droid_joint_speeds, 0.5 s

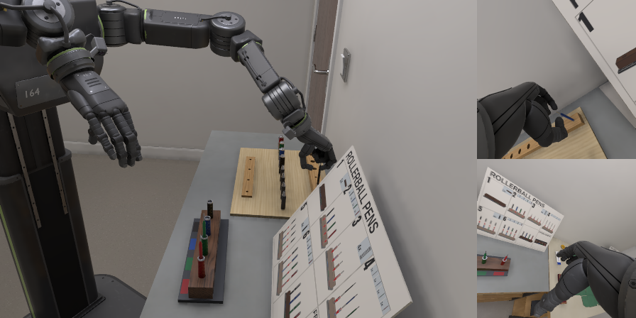R joints 124 46 -114 119 75 -69 76, 510 -147 349, 0 0 -100, 100 0 0, 81, tips 13 -10 103, 18 89 104, 3 90 105, -11 90 102, -24 88 86. L joints 89 41 -110 74 54 -63 89, 652 323 147, 0 0 -100, -77 -63 0, 8, tips 14 -25 90, 15 -54 92, 5 -37 62, -8 -34 55, -18 -33 50. Torso joints 802. Base. Camera 977 -480 616, -51 73 -46, 81 58 2

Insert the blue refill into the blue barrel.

[0.00, 0.00, 0.00, 0.01, -0.01, 0.00, 0.01, 0.00, 0.000, 0.000, 0.000, 0.000, 0.000, 0.000, 0.000, 0.000, 0.000, 0.000, 0.000, 0.000, 0.000, 0.000, 0.000, -0.11, -0.08, 0.01, -0.29, 0.04, 0.07, 0.00, 0.91, 0.000, 0.000, 0.000, 0.000, 0.000, 0.000, 0.000, 0.000, 0.000, 0.000, 0.000, 0.000, 0.000, 0.000, 0.000, 0.003, 0.000, 0.000, 0.000]
